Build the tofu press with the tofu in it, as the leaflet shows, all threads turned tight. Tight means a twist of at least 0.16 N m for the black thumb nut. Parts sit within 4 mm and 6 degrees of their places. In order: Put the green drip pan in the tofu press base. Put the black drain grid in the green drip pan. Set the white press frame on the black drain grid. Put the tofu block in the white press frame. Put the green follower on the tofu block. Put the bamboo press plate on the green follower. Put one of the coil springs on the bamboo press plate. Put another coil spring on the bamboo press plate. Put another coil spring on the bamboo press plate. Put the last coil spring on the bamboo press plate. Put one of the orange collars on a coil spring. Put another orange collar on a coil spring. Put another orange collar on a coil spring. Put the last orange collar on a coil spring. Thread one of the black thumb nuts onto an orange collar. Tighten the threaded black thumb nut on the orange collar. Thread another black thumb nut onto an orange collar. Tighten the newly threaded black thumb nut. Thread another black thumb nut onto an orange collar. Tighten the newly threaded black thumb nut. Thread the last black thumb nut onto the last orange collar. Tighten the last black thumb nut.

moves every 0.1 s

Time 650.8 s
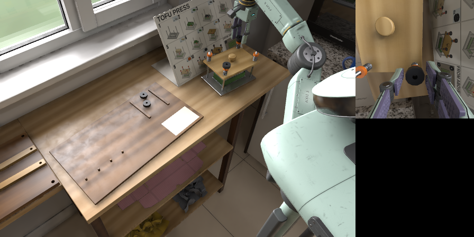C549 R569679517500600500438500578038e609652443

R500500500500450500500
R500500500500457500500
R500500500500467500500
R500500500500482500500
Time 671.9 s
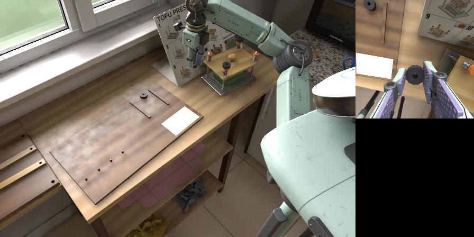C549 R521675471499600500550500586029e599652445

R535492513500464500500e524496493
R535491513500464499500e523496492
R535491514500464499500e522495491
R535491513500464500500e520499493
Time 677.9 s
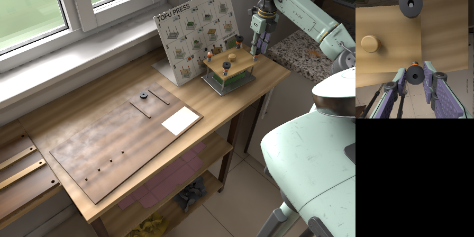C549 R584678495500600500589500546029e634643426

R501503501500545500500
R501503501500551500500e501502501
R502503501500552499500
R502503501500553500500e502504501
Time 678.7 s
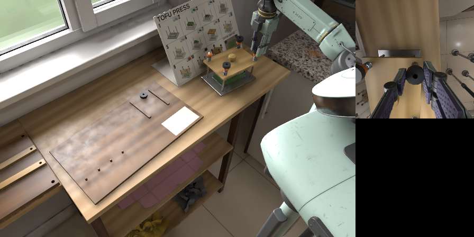C549 R584678496500600500548500412029e634644426

R501503500500551500500e501501500
R501503500500544500500e502505501
R501503500500534500510
R501503500500519500509
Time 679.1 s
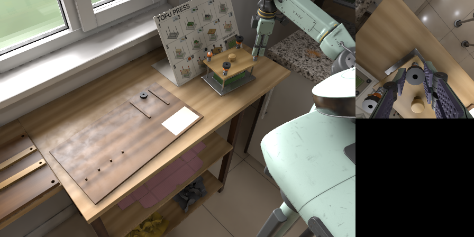C549 R584679496500600500491500400032e634643425

R501502500500506500500
R500500500
R499499500500498500500
R499500500500487500500
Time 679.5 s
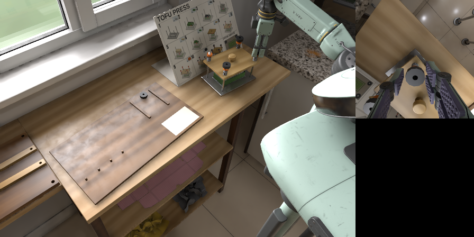C549 R584679496500600500493500400038e634643425

R500500500500474500500
R500500500500461500500
R500500500500453500500
R500500500500449500500
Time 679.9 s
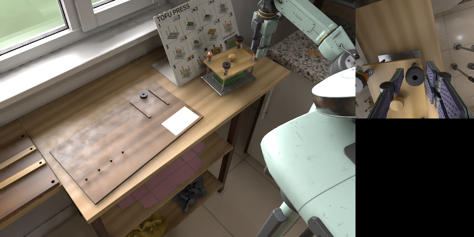C549 R584679496500600500552500414038e635647427

R500501500500449499500
R500501500500448499500
R500500500500449500500
R500500500500449500500
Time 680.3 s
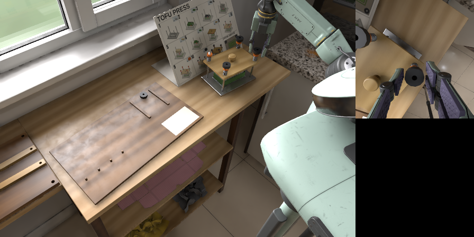C549 R584679496500600500597500476038e636651429

R500500500500448500500
R500500500499448500500e499501501
R500500500499449499500
R500500500500448500500e500501501
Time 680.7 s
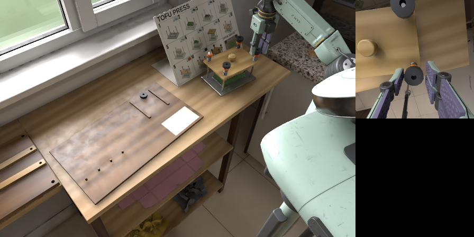C549 R584679496501600500585499553038e635653431

R500501500500449500500e501497498
R500500500500449500500
R500499500500448500500e500502502
R500500500500449500500e500497499
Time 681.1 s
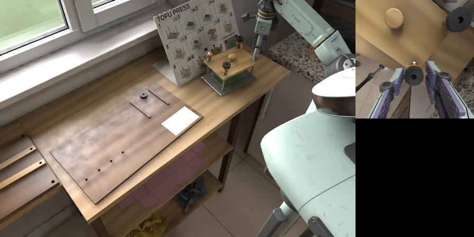C549 R584679496500600500524500597038e636654431

R500501500500448500500
R500500500500448500500e500502501
R500500500499449499500e499495498
R500500500500449499500
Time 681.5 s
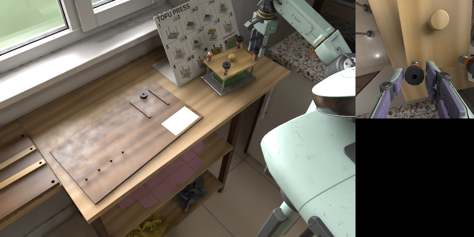C549 R584679496501600500448500585038e636653430

R500500500500449500500
R500501500499447500500e500499499
R500500500500449500500
R500499500500458500500
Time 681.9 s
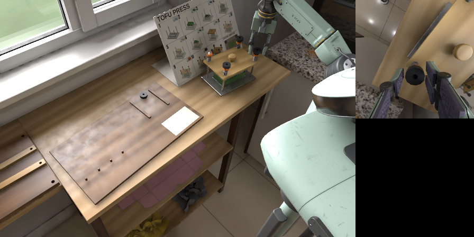C549 R584679496500600501403500525038e636653430

R500500500500468500500
R500500500500482500500
R500500500500494500500
hold
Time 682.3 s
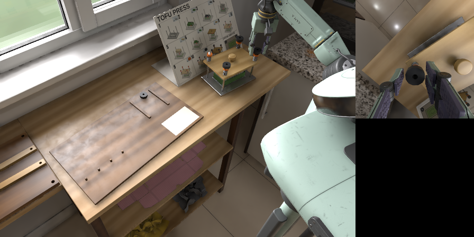C549 R584679496500600500400500502038e636655431

R500501500500500500485
R500500500
hold
hold
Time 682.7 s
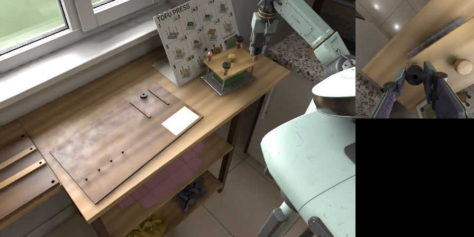C549 R584679496500600500400500502030e636655431

hold
hold
R500500500500500500492
hold
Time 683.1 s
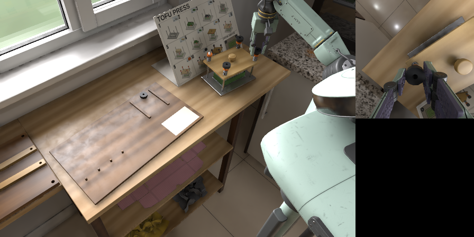C549 R584679496500600500400500502029e636655431

hold
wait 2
R500500500500513500500
R500500500500528500500e500491496
R500500500500540500500
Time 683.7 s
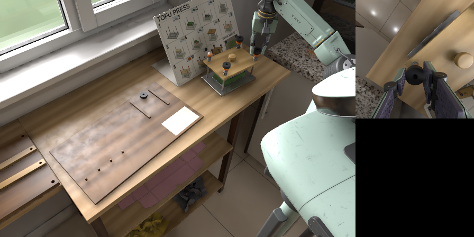C549 R584679496500600500402500522029e636653431

R500500500500548500500
R500500500500551500500
R500500500500551500500
R500500501500551500500
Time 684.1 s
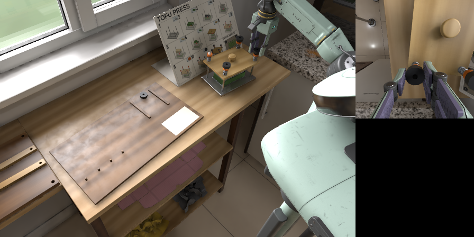C549 R584679495501600500443500582029e636649428

R500500501501553500500
R500500501501551500500
R499500501501553500500
R499500501501553500500e498495498
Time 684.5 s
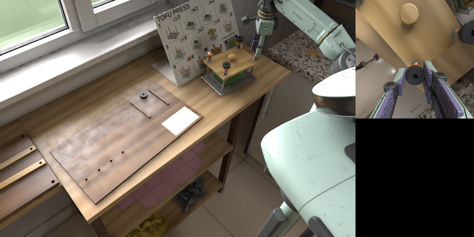C549 R584679495500600500519500598029e635644426

R500500502501551500500
R500500502501550500500e500499499
R500500502501552500500e500501501
R500500502501551500500e500499500
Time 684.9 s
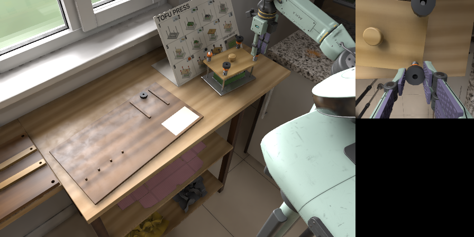C549 R584679495500600499583500556029e635644425

R500500502501552499500e500501501
R501500502501552499500
R501500502501551500504e500501500
R501500502501551500500e500501500
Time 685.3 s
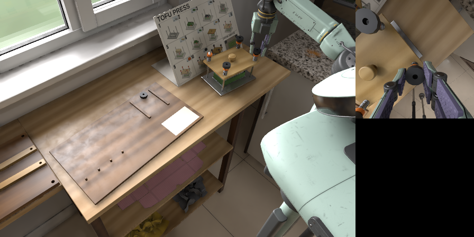C549 R584679495500600500598500481029e635644425

R501500502501550499500e500500500
R502500502501537499500e501504502
R502500501500525500500
R502500501500518500500
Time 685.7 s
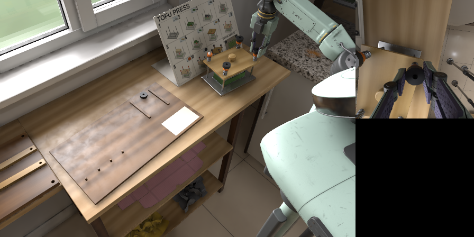C549 R584679495500600500572500430029e635644426

R502500501501517499500
R502500501501517499500
R502500501500519500500e500500500
R502500501500532500500e502505503
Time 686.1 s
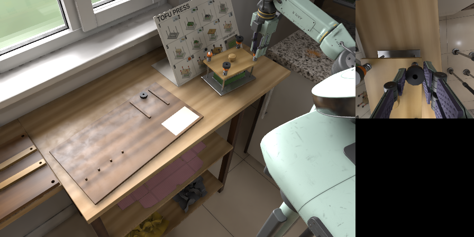C549 R584679495500600500554500416029e634643425

R502500501500543499500
R502500501500542499500e500501500
R502500500501533500510e502506503
R502500500500519500509
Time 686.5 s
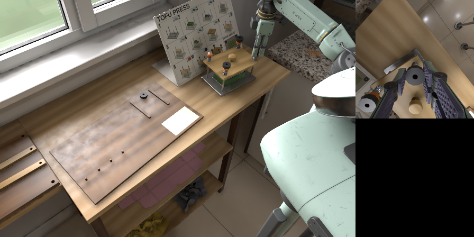C549 R584679496500600500500500400029e635644426

R501500500
hold
R500500500500497499500
R500500500500487500500
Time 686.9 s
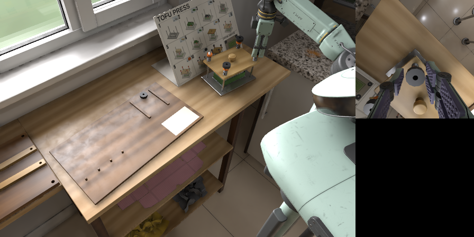C549 R584679496501600500490500400038e635644426

R500500500500474500500
R500500500500461500500
R499500500500453500500
R500501500500449500500
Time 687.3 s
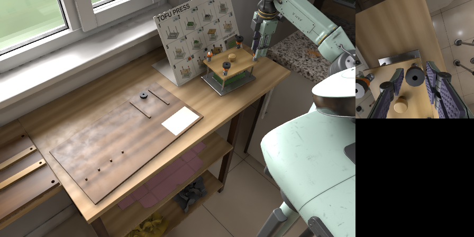C549 R584679496500600500543500410038e635648428

R500501500500448500500
R500500500500448500500
R500500500500448500500
R500500500500448499500e499505504
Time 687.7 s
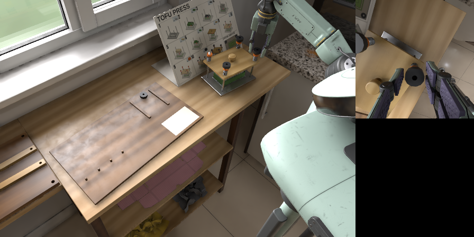C549 R584679496500600500595500468038e636653430

R500500500500448499500e499500501
R500500500499448500500
R500500500499449500500e500504502
R500500500500448500500e501498498
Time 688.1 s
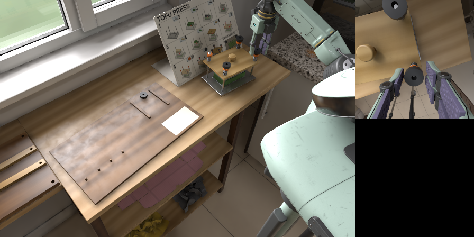C549 R584679496500600500590500544038e636654431

R500500500500448500500
R500500500500448500500e500502501
R500500500500448500500e500496498
R500500500500449500500
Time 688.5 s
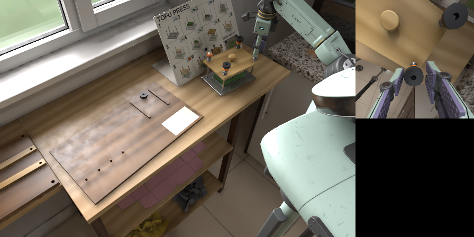C549 R584679496500600500531500595038e636653430

R500500500500449500500e499501502
R500501500499448500500e500496498
R500500499500449499500
R500499500500449500500e500503502
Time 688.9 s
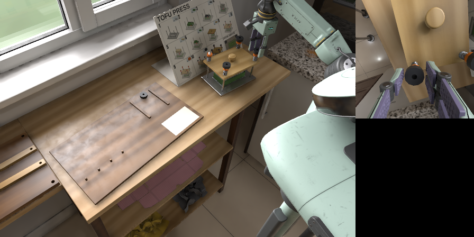C549 R584679496500600500464500593038e636653430

R500500501499449500500e499498499
R500500500500447500500
R500499499500449500500
R500500500500458500500e500499500
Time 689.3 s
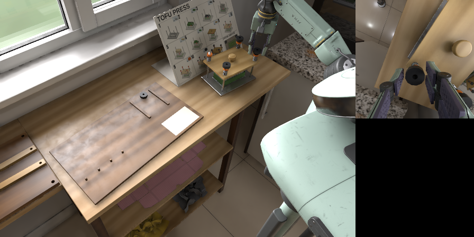C549 R584679495500600500405500531038e636654431

R500501501500468500500e500491496
R500500500500481499500
hold
hold
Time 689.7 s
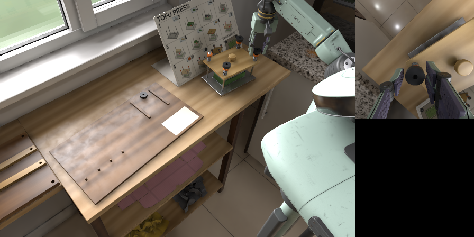C549 R584679496501600500400501501038e636652430

R500500500500500500485
hold
hold
hold
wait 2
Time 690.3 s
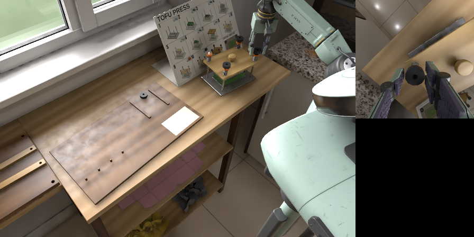C549 R584679496501600500400501501034e636652430

hold
hold
hold
R500500500500500500492
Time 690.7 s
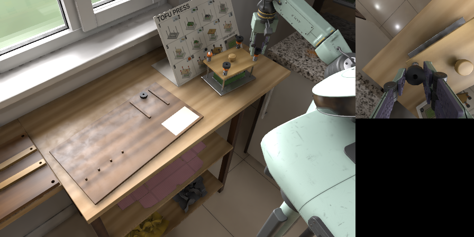C549 R584679496501600500400501501029e636652430

hold
R500500500500500501504
hold
R500500500500500500500
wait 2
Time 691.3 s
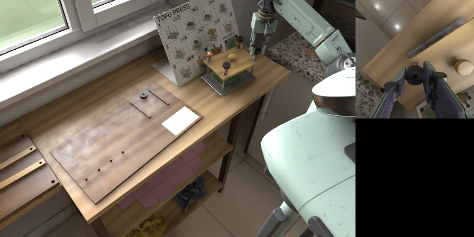C549 R584679496501600500400501501029e636652430

hold
hold
R500500500500513500500
R500500500500528500500
R500500500500539500500
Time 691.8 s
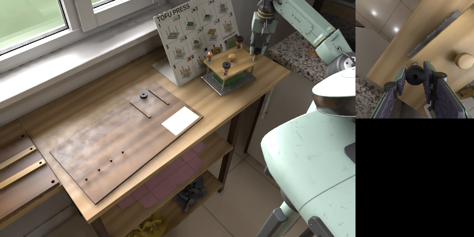C549 R584679496501600500401501515029e636651430

R500500500501547500500
R500500500501551500500
R500500500501552501500
R500500501501551501500
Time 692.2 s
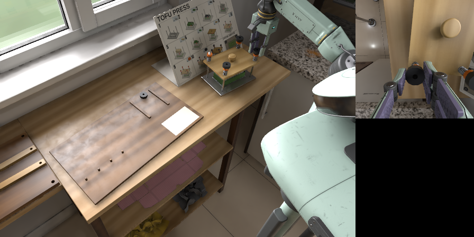C549 R584679495501600500443500582029e635647427

R500500501501551500500
R500500501501552500500e499496498
R500500501501551500500
R500500502501552500500e499498499
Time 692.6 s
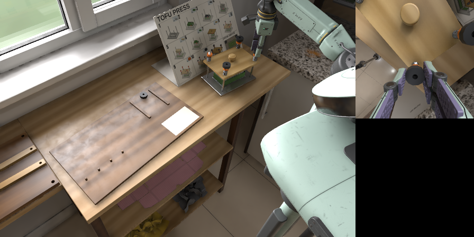C549 R584679495501600500517500598029e635644426

R500500502501552500500e500500500
R500500502501552500500e500499499
R500500502501551500500e501501500
R500500502501552500500
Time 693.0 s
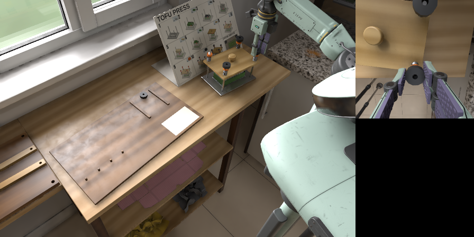C549 R584679495500600499576500565029e635644426

R501500502501553499500e501501500
R501500502501552499500
R501500502501551500500e500501500
R501500502501551499500e501503500
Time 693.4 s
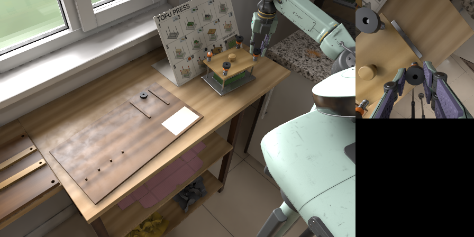C549 R584680495500600500598500483029e635644425

R501500502501553499500e500500500
R502500502501552499500e501501500
R502500501501551500500
R502500501500551500500e500501500
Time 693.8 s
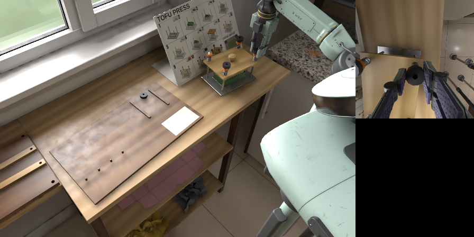C549 R584680495500600500564500424029e635643425

R502500501500551499500e500502501
R502500501501543500500
R502500500501534500510e502504502
R502500500500518499509
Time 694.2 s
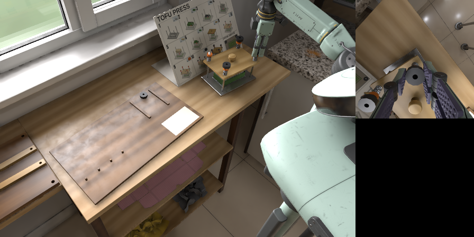C549 R584680496500600500495500400030e635644426

R501500500
hold
R500500500500498500500
R500500500500487500500
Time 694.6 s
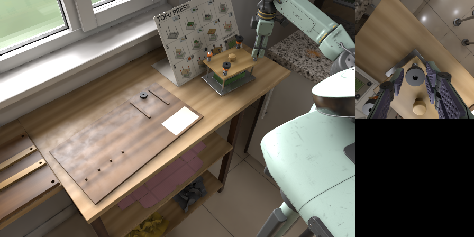C549 R584680496501600500491500400038e635645426

R500500500500474500500
R499500500500461500500
R500501500500453500500
R500500500500450500500
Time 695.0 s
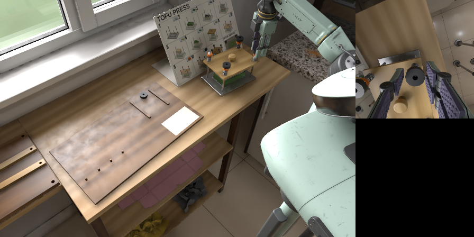C549 R584680496500600500544500410038e636648428

R500500500500448500500
R500500500500448500500
R500501500499449500500
R500500500499449499500e499503502
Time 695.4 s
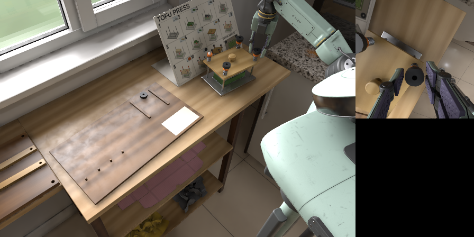C549 R584680496500600500595500467038e636653430

R500500500500448500500
R500500500500449500500
R500501500500448500500e500499499
R500500500500448500500e500494497
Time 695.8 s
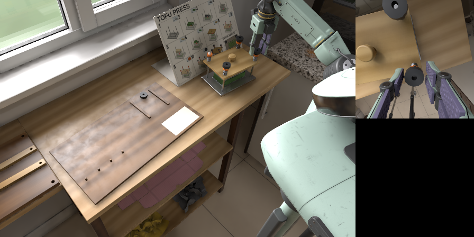C549 R584680496500600500590500544038e636654431

R500499500500448500500
R500500500500449500500e500500500
R500501500500448500500e500497499
R500499500500448500500
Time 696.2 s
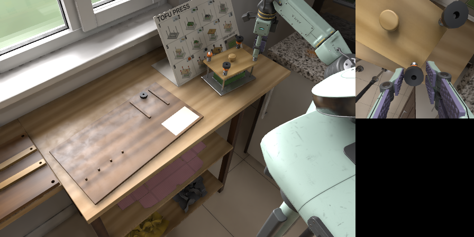C549 R584680496500600500541500591038e636653430

R500500500500448500500e500499500
R500501500500449499500e500496498
R500499500500450499500
R500500500499448500500e499504503
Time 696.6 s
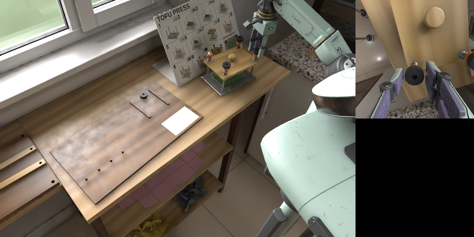C549 R584679496501600501456500590038e636653431

R500501500499449500500e500498499
R500500500500448500500
R500499500500450500500e500503501
R500500500500457500500e500495497
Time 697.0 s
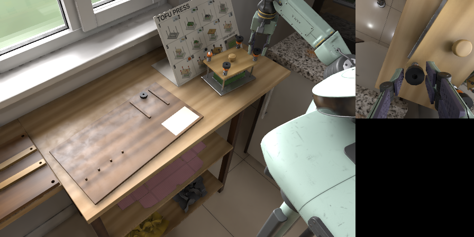C549 R584680496500600500405500532038e636654431

R500500500500468500500
R500499500500481500500
hold
hold
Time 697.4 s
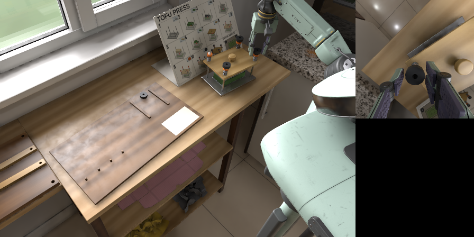C549 R584680496500600500400500502038e636653430

R500500499500500500485
hold
hold
hold
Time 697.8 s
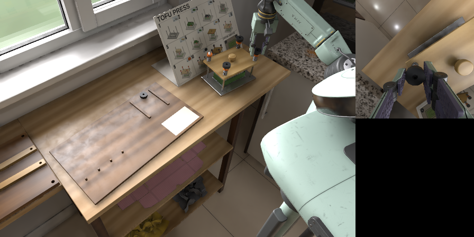C549 R584680496500600500400500502030e636653430

hold
hold
R500500500500500500493
R500500500500500500504
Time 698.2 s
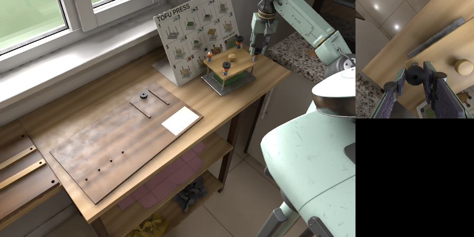C549 R584680496500600500400500502029e636653430

hold
hold
hold
hold
R500500500500513500500
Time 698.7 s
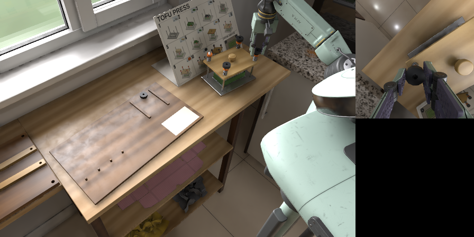C549 R584680496500600500400500502029e636653430

R500500500500527500500
R500500500500539500500
R500500500500547500500e499487493
R500500501500549500500
